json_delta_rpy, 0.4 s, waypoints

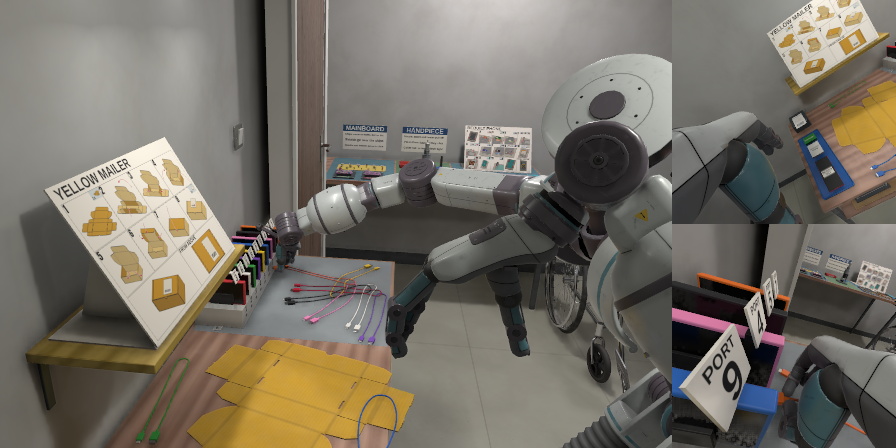R 883 -680 20, 26 -5 -96, -24 -97 -1, 0, tips 19 47 132, 26 73 138, 9 56 78. L 455 448 480, 0 0 -100, -100 0 0, 119, tips 21 14 152, 30 -130 154, 6 -130 154. Base. Camera 566 998 825, 7 -94 -35, -100 -8 2

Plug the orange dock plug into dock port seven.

{"right": {"position": {"x": 13.6, "y": 11.8, "z": 2.1}, "rotation": {"roll": 0.3, "pitch": -0.2, "yaw": 1.1}, "thumb": {"thumb_x": 8.5, "thumb_y": 23.3, "thumb_z": -14.8}, "index": {"index_x": 6.1, "index_y": -28.7, "index_z": -20.4}, "middle": {"middle_x": 0.0, "middle_y": 0.0, "middle_z": -0.1}}, "left": {"position": {"x": 2.6, "y": 0.7, "z": -1.5}, "rotation": {"roll": 0.0, "pitch": 0.1, "yaw": 0.0}}, "base": {"forward": -0.1, "left": 0.0, "turn_left": 0.0}}
